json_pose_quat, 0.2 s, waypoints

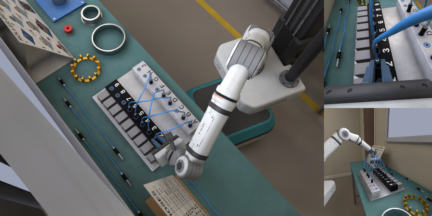R 589 231 72, 20 -72 -66, -97 -26 -1, 13. Base. Camera 719 547 1195, -16 -35 -92, -93 37 2
{"arm": {"position": [0.589, 0.231, 0.072], "rotation": [0.249, 0.722, -0.556, 0.328], "gripper": 0.013}, "base": [0.000, 0.000, 0.000]}

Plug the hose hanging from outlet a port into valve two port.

{"arm": {"position": [0.588, 0.231, 0.072], "gripper": 0.025}}
